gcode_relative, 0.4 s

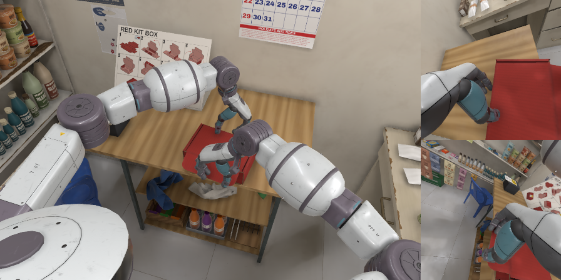R 676 -105 894, -3 -6 -100, 29 96 -7, 55, tips 22 20 153, 30 96 155, 6 95 154. L 893 -94 902, -17 33 -93, -43 82 38, 56, tips 22 -20 153, 30 -96 154, 5 -96 154. Base. Camera 75 -253 1720, 67 18 -72, 28 -96 2

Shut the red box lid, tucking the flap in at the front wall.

T1 G91 G1 X-1.5 Y0.5 Z-30.2 A-0.2 B-0.9 C0.1 S55.4
T1 M100 (middle) 0.3 1.1 0.9
T2 G91 G1 X0.0 Y0.0 Z0.0 A0.0 B0.0 C0.0 S55.1
